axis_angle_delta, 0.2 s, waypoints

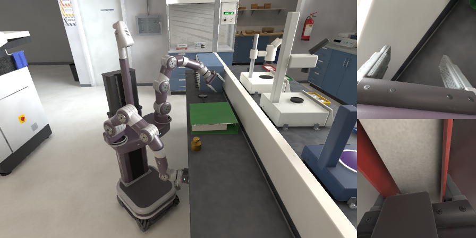R 542 76 646, 70 69 -18, 70 -61 37, 72. L 226 635 1014, 52 50 -69, -15 -74 -65, 94. Camera 1100 -621 1536, -64 60 -48, 69 72 -2

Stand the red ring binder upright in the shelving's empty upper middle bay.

right position: 1.9 -1.3 0.2; rotation: 0.70 0.57 -0.44 9.2; gripper: 6.1
left position: 0.0 0.0 0.0
